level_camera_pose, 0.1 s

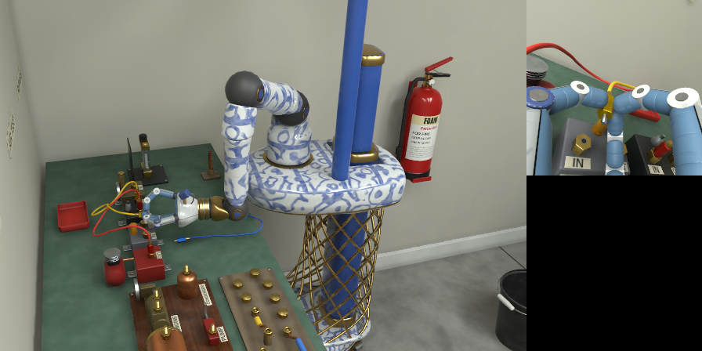R -303 801 1241, -99 -1 -13, -13 -3 99, 10, tips 0 -16 132, 7 4 128, -13 9 132. Base. Camera 1750, 1 48 88, 100 -2 0
R424700560401499487487497599010t500500500i500500500m500500500 B500500500

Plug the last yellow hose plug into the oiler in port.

R425706561401500489489496599000t500505497m505492495
